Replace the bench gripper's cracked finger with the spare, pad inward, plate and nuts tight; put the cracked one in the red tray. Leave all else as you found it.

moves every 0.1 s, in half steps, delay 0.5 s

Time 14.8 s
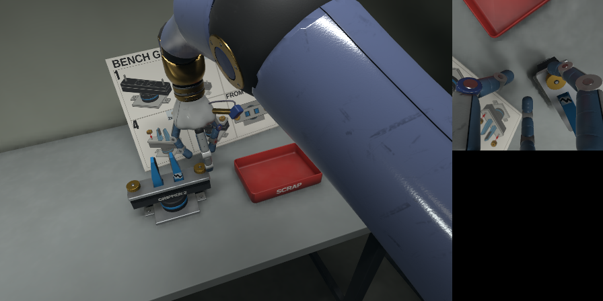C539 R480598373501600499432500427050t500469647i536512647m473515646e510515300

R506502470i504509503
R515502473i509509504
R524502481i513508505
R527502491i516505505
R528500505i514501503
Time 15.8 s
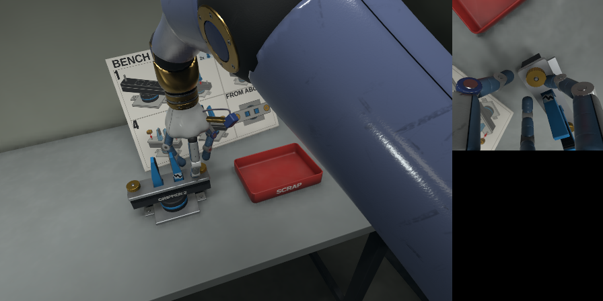C539 R479598365499600500432499427049t500469647i527524648m473515646e510509295

R476500519i487492497
R471500509i484493497
R470500494i484499497
R474502483i488504499
R482502475i493508500
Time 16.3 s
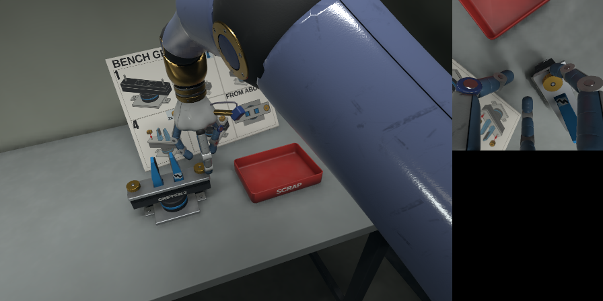C539 R481598372500600499432500427055t500469647i541517648m473515646e511514300

R492502469i498509502
R504502470i503510503e495474474
R514504473i508509504
R524504481i512508505
R529502491i515505505
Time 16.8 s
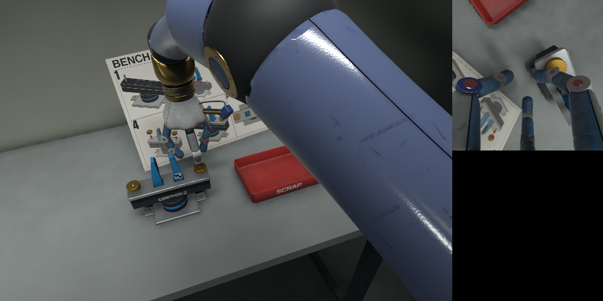C539 R475598371500600500432500426038t500469647i519507643m473515646e509515299

R528500503i515501504
R523500514i512497502
R516500525i508494501
R505500528i501494499
R492500529i496491499
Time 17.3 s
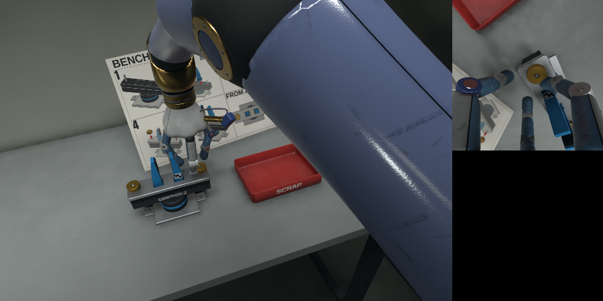C539 R478598365499600500432499427046t500469647i520523646m473515646e509509294

R485500525i492492498
R477502517i487493497
R471500507i485493497
R469500494i485500498
R474502483i490504499
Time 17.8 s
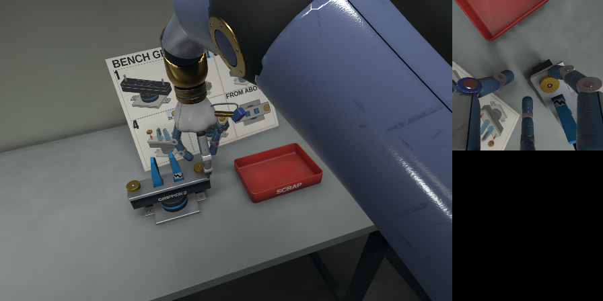C539 R481598370500600499432500427055t500469647i540520649m473515646e511512298

R482504473i493508500
R492504469i499510502
R504502470i505510504
R514502473i509510505
R526504474i513508505
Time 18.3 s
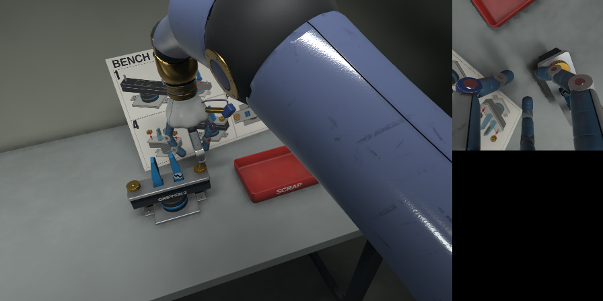C539 R476598372500600500432500426041t500469647i523505644m473515646e509516300

R531504477i514508504
R523500485i512504502
Ri507498501
Ri501495499
Ri498494499
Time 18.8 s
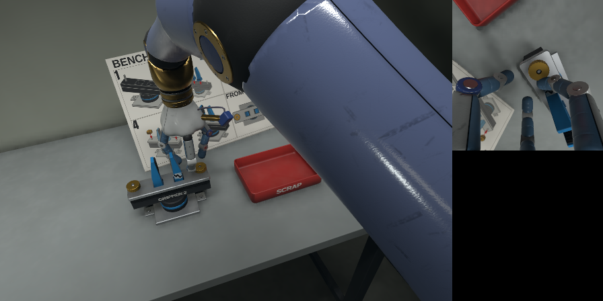C539 R477598365499600500432500427043t500469647i518519646m473515646e509509295

R501500502i497496499
R507500514
R511500528
R510500534i499499500
R503500534i496497499
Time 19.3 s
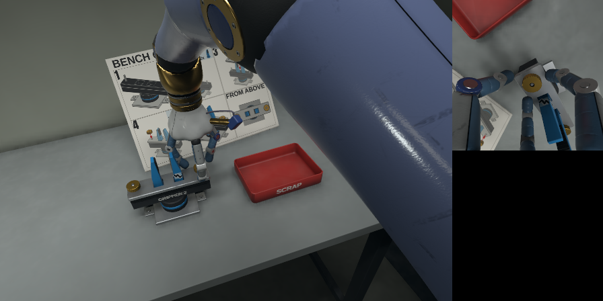C539 R480598363500600500432500427048t500469647i529518647m473515646e511507293

R494500531i492494498
R485502527i487494497
R475500516i485496497
R470500504i489499498
R471502492i493502499
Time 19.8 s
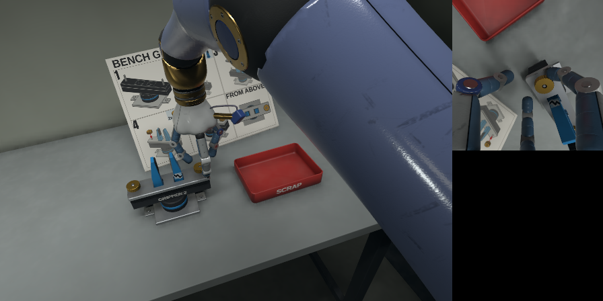C539 R482598369500600499432500427053t500469647i536519648m473515646e511511298

R476502483i498505501
R484502475i501508502
R494502469i504510503e490480475
R506502470i508509504
R515502473i510507504
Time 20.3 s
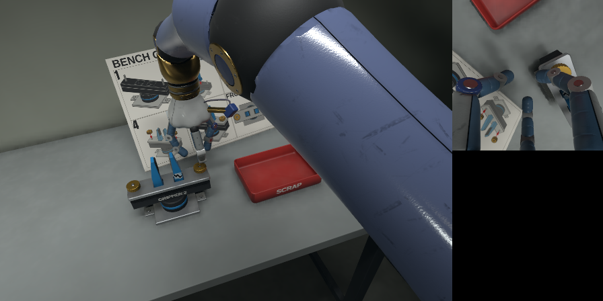C539 R477598373500600500432500426040t500469647i521507644m473515646e510516301

R525500478i508505502
R528500479t500503500i502496501m501499501
R520498478t500505500i502495500m503498501
R510496480m504498500
R503496488t500502499i496495498
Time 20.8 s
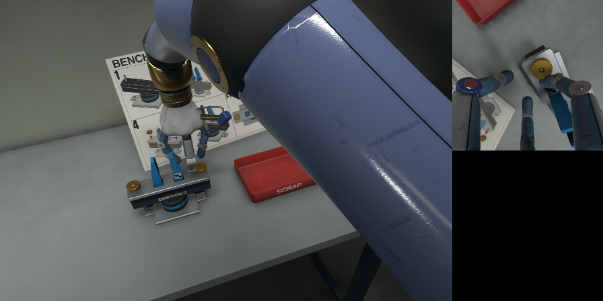C539 R476598366500600500432500427045t500469647i522519646m473515646e508511295

Rt500507498i488492496m509495497
Rt500501500i498498499m501500500
Rt500506499i494496498m507496498
Rt500497501i504502502m497502501
R502500501t500502501i499499502m502499501
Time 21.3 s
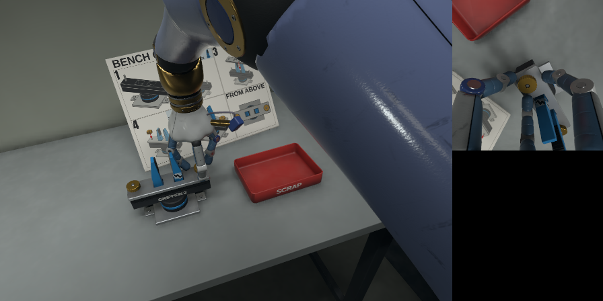C539 R480598361499600500432500427040t500474646i526516647m477513647e511505291

Rt500498501i495497502m502499502
R502498501i492495501
Rt500498500i495497500m504498500
Rt500501500i498499499m502499499
Rt500507498i492496495m508496496
R502496501t500512495i486492491m514492492
